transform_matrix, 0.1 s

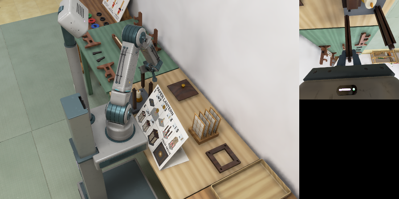R 394 389 232, -1 69 -72, -100 -4 -2, 19. Base. Camera -248 -878 1498, 32 59 -74, 89 -46 2
matrix: 0.043 -0.999 -0.014 0.394 -0.721 -0.041 0.692 0.389 -0.692 -0.019 -0.722 0.232; gripper: 0.019
base: 0.000 0.000 0.000

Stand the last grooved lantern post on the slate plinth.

matrix: 0.027 -0.999 -0.027 0.386 -0.717 -0.038 0.696 0.394 -0.697 0.001 -0.718 0.229; gripper: 0.001
